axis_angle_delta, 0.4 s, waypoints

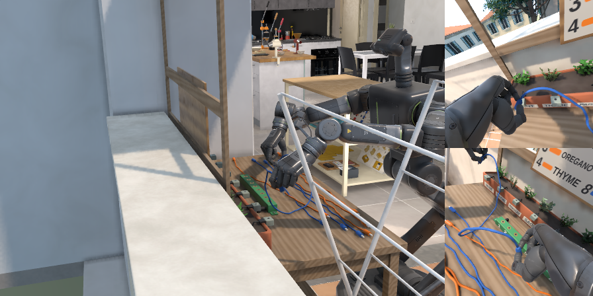R 561 16 115, -12 25 -96, 92 39 -2, 2, tips 18 34 106, 18 58 108, 7 45 63, -10 43 56, -22 42 51. L 698 380 167, 24 -20 -95, -90 -40 -15, 2, tips 18 -34 107, 18 -58 108, 7 -45 63, -10 -43 56, -22 -41 51. Base. Camera 1185 1647 685, -23 -93 -27, -97 25 -4

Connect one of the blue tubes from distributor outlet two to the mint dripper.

right position: 6.3 7.3 -1.0; rotation: 0.94 0.34 0.07 14.7; gripper: 0.0; thumb: 0.2 1.9 -1.2; index: 0.4 -1.8 -1.3; middle: 0.0 0.0 0.0; ring: 0.0 -0.1 0.0; little: 0.1 -0.1 0.0
left position: 4.2 2.4 -1.3; rotation: -0.91 -0.24 0.34 15.7; gripper: 0.1; thumb: 0.2 -1.2 -0.7; index: 0.3 1.2 -0.8; middle: 0.0 0.0 0.0; ring: 0.0 0.0 0.0; little: 0.1 0.1 0.1
base: 0.0 0.0 0.0
